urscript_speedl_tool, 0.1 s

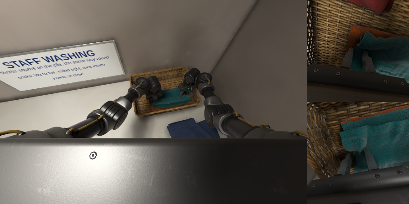R 235 771 471, 0 100 2, -97 0 -26, 35. L 0 775 415, 0 100 3, 97 0 26, 25. Base. Head 0 63. Camera 818, 0 89 45, 100 0 0

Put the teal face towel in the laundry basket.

speedl(in_tool([0.000, 0.000, 0.000, 0.00, 0.00, 0.00]), a=5) # right
rq_move(174) # right
speedl(in_tool([0.003, -0.025, 0.001, 0.00, 0.00, 0.00]), a=5) # left
rq_move(198) # left
set_base([0.000, 0.000, 0.00])
set_head([0.00, 0.00])
